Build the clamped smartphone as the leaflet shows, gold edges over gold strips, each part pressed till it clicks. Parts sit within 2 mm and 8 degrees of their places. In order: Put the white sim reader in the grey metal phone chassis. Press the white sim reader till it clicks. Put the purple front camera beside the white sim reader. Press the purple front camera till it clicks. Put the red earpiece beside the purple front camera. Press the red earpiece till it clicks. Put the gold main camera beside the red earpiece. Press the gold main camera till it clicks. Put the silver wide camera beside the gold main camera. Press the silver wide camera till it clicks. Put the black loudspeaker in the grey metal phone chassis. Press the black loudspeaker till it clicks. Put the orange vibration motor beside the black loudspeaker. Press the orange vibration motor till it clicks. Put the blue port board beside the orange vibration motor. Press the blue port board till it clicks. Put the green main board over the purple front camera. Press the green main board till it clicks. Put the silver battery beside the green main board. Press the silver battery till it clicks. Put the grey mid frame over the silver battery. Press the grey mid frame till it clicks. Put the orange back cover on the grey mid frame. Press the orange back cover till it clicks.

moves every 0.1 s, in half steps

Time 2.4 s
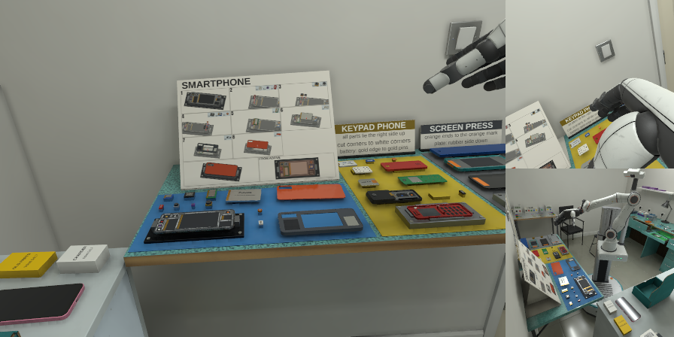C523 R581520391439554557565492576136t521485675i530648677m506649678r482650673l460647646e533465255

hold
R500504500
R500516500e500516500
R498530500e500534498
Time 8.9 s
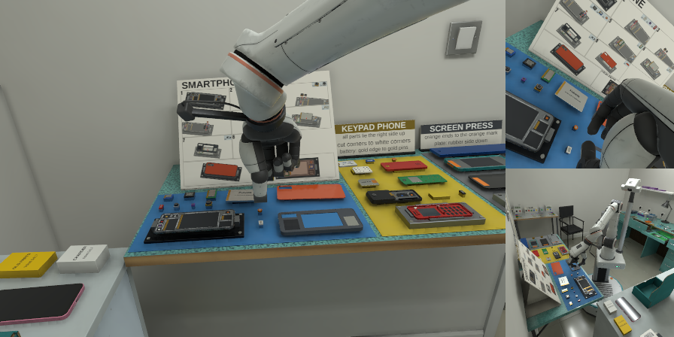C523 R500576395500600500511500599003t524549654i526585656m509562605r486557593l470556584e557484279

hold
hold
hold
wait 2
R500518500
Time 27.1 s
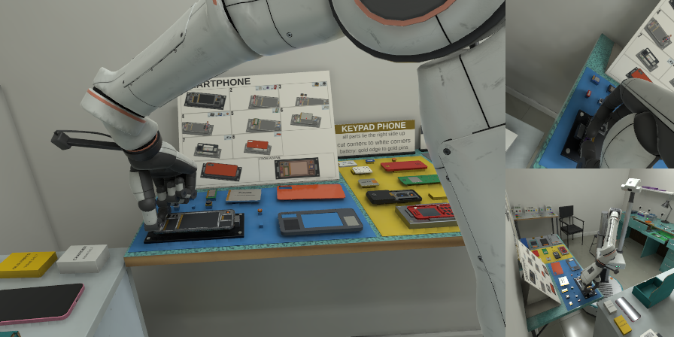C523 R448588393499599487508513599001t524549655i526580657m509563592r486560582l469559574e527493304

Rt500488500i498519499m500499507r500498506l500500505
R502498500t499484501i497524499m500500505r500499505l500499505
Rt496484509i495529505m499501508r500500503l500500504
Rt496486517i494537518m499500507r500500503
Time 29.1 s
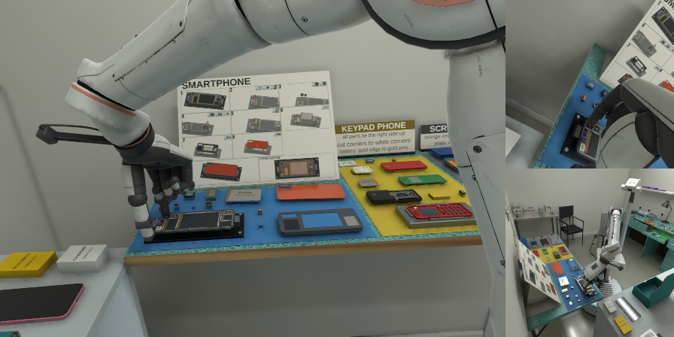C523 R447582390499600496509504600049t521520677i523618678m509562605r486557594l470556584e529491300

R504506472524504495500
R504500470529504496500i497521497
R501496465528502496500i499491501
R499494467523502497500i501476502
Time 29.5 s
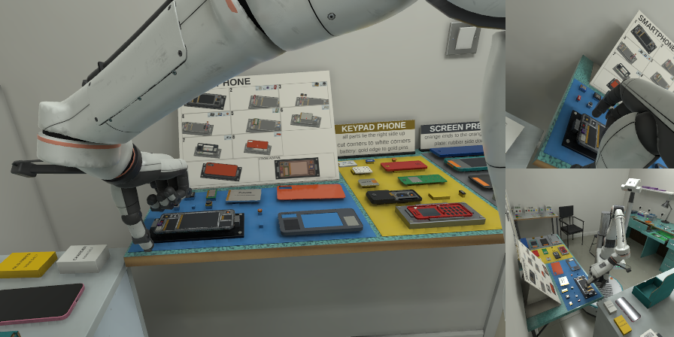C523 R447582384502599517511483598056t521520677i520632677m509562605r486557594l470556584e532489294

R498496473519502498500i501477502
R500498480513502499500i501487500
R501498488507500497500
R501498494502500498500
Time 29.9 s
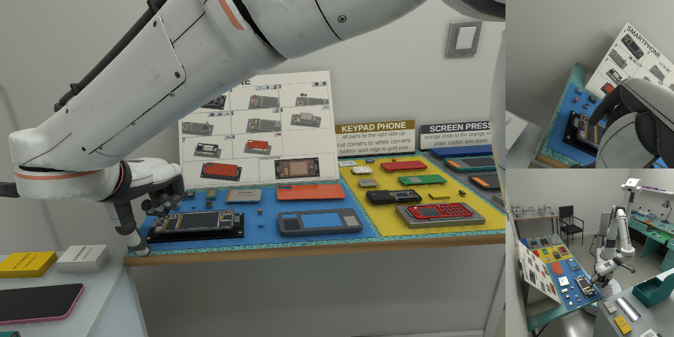C523 R447581381503597526511474596046t521520677i521614678m509562605r486557594l470556584e532488291

hold
hold
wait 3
R504500501
hold
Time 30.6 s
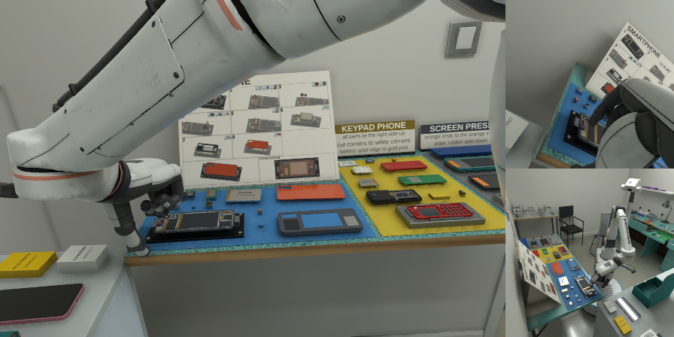C523 R447582381503597525511474596046t521520677i521614678m509562605r486557594l470556584e532488291

hold
hold
R494504501500506500500
R485512501500510500500
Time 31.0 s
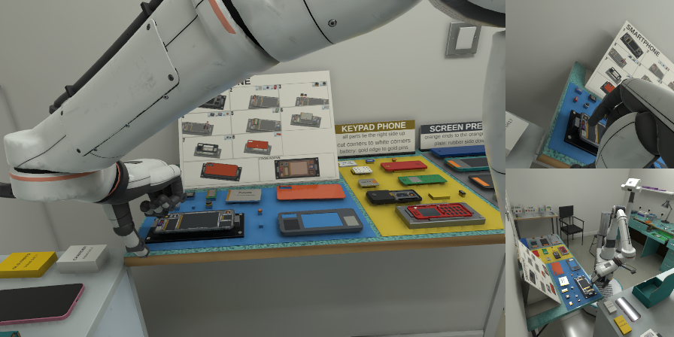C523 R446582381504597525514474596046t521520677i521614678m509562605r486557594l470556584e531489292

R489516502
R498512502502502500500
R504510499
R504510499
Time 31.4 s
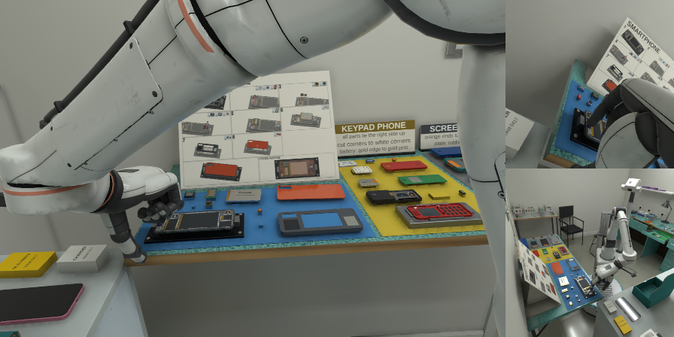C523 R445585381504596526516474595046t521520677i521614678m509562605r486557594l470556584e527490293

R506506499500492500500
R509502498498484500500
R509502498498486500500
R508504500498492500500i500499501
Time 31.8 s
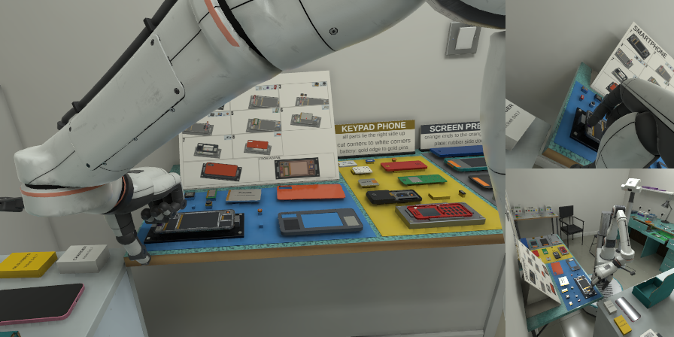C523 R446586381503596526507474596047t521520677i521614678m509562605r486557594l470556584e530489292

R504506499i500498501
R505510497500498502500
R505518497
R505526495i500497500
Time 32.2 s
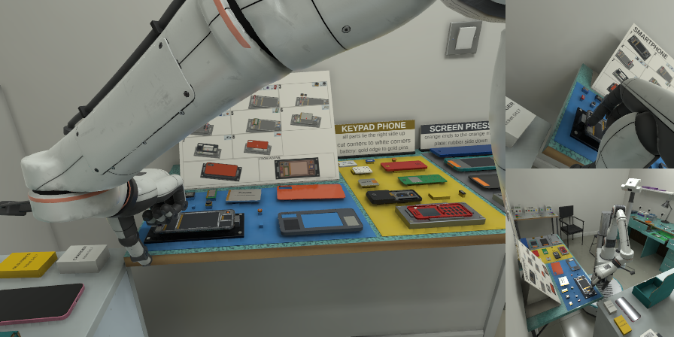C523 R446586381501596528506472596047t522520677i521616678m509562605r486557594l470556584e532488291

R505532495
R505536497i501494500
R506538499i502492500
R506538499i502490500
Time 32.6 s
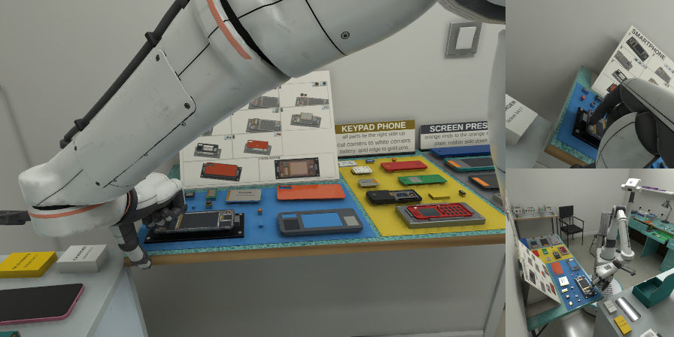C523 R446587380501595531506469595049t521520677i520619677m509562605r486557594l470556584e531488291

R506534499i502488501
R506526501i502487501
R505508503i502486501
R503490507i502485501
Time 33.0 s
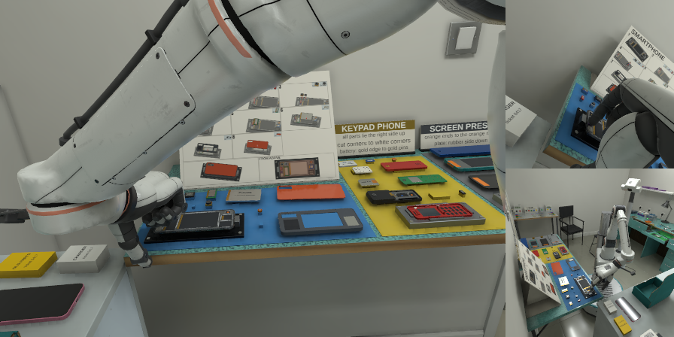C523 R446586381501595530506470595047t521520677i521615678m509562605r486557594l470556584e531488291

R503484505i502487500
R502484500
R504480499
R507476497i500496499
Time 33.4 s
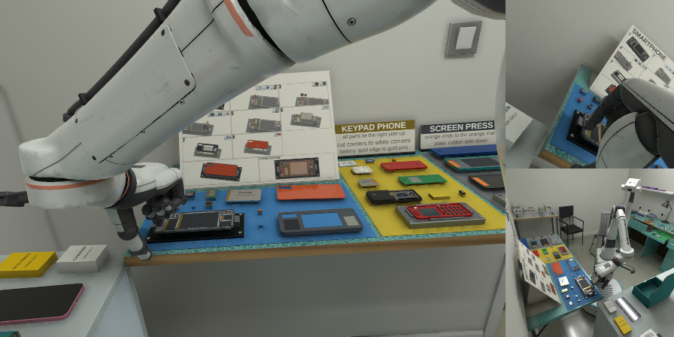C523 R446584381502596527506473596042t521520677i523604678m509562605r486557594l470556584e533488291

R511480498i499507500
R510486500i499509500
Ri499507500
R504496501
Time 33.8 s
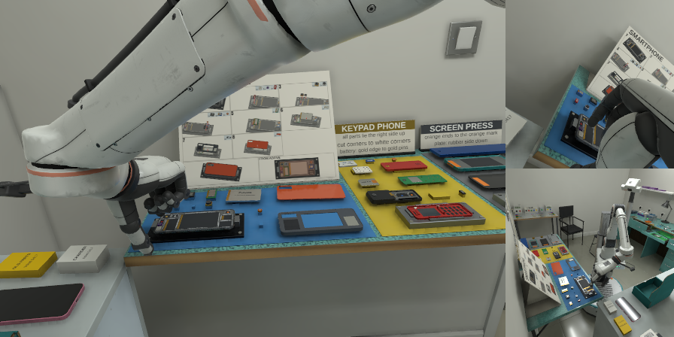C523 R448581381502597526506474596046t522520677i522613678m509562605r486557594l470556584e535487290

hold
hold
R501498504t500501499i500497495
R499498512498500500500t500505492i500492485
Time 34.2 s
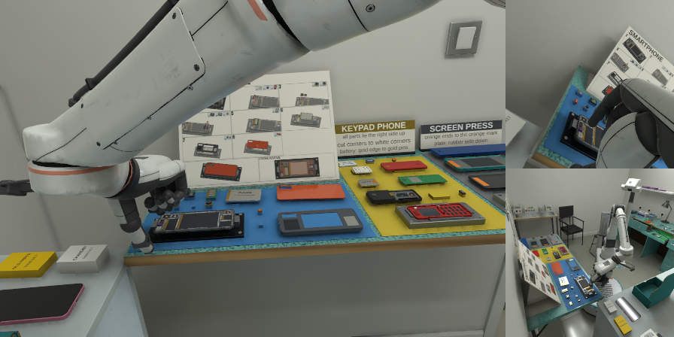C523 R448580381502597526506474596045t522520677i522611676m509562605r486557594l470556584e535487290

R499496524496502499500t501510483i502489480
R496492538494502501500t501507484i502490486
R495490552489502502500t500502491i502490494
R495488562487502501500t501505493i501491499
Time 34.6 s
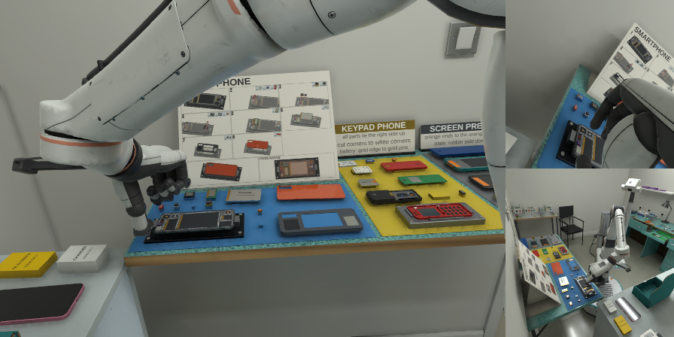C523 R447579391502598519508481598027t523530659i524595657m509562605r486557594l470556584e532489294

R493492570485502503500t502511495
R492500576483504503500i501495500
R493508572485504503500t501507499i501495500
R493516564487502503500t500507500
